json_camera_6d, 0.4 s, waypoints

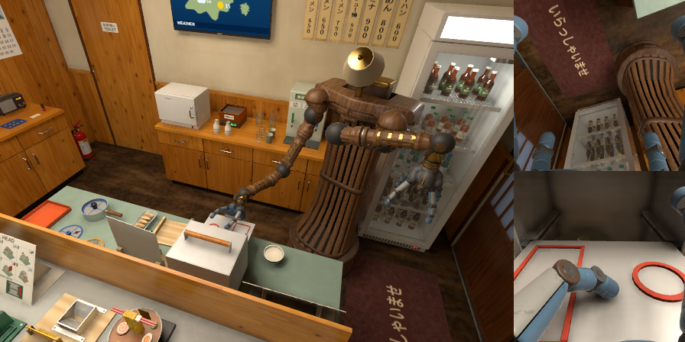R -165 316 1498, -30 60 -74, -69 39 61, 2, tips 0 17 153, 110 0 179, -6 39 191, -36 8 190. L 662 125 1166, -3 80 60, -99 5 -12, 195, tips 0 110 179, 110 0 179, 0 -110 179, -110 0 179. Base. Camera 1319, 3 -80 -60
{"right": {"position": [-0.165, 0.316, 1.498], "rotation": [-0.656, -0.694, -0.297, -0.691, 0.393, 0.607], "gripper": 0.002, "thumb": [0.000, 0.017, 0.153], "index": [0.110, 0.000, 0.179], "middle": [-0.006, 0.039, 0.191], "ring": [-0.036, 0.008, 0.190]}, "left": {"position": [0.662, 0.125, 1.166], "rotation": [0.129, 0.602, -0.788, -0.991, 0.055, -0.121], "gripper": 0.195, "thumb": [0.000, 0.110, 0.179], "index": [0.110, 0.000, 0.179], "middle": [0.000, -0.110, 0.179], "ring": [-0.110, 0.000, 0.179]}, "base": [0.000, 0.000, 0.000]}

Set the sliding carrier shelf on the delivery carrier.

{"right": {"position": [-0.172, 0.328, 1.482], "rotation": [-0.652, -0.698, -0.295, -0.694, 0.395, 0.602], "gripper": 0.000, "thumb": [0.000, 0.021, 0.148], "index": [0.109, 0.000, 0.179], "middle": [0.000, 0.032, 0.189], "ring": [-0.032, 0.004, 0.189]}, "left": {"position": [0.662, 0.125, 1.166], "rotation": [0.129, 0.601, -0.789, -0.991, 0.055, -0.121], "gripper": 0.195, "thumb": [0.000, 0.110, 0.179], "index": [0.110, 0.000, 0.179], "middle": [0.000, -0.110, 0.179], "ring": [-0.110, 0.000, 0.179]}, "base": [0.000, 0.000, 0.000]}
